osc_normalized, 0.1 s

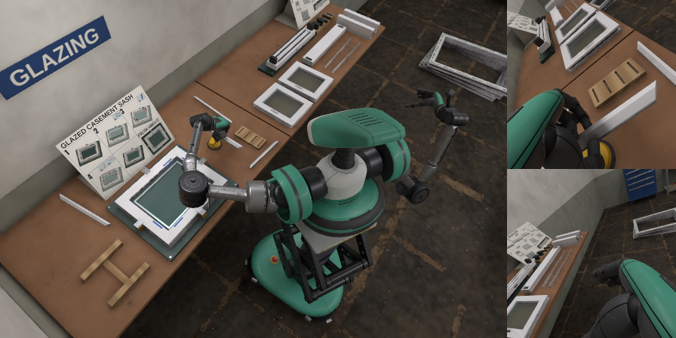R 253 -527 303, 78 35 -52, 41 -91 0, 96, tips 15 -12 123, 21 106 124, 4 106 125, -13 107 122, -28 104 102. L 526 252 108, 0 0 -100, -47 89 0, 4, tips 18 -33 107, 18 -59 108, 6 -45 63, -10 -42 56, -22 -42 51. Base. Camera -336 571 1263, 47 -27 -84, -43 -90 5

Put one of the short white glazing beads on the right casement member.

[0.000, 0.000, 0.000, 0.000, 0.000, 0.000, -1.00, 0.000, 0.000, 0.000, 0.000, 0.000, 0.000, 0.000, 0.000, 0.000, 0.000, 0.000, 0.000, 0.000, 0.000, 0.000, -0.051, 0.127, -0.005, 0.000, 0.000, 0.000, 1.00, 0.000, 0.000, 0.000, 0.000, 0.000, 0.000, 0.000, 0.000, 0.000, 0.000, 0.000, 0.000, 0.000, 0.000, 0.000, 0.000, 0.000, 0.000]
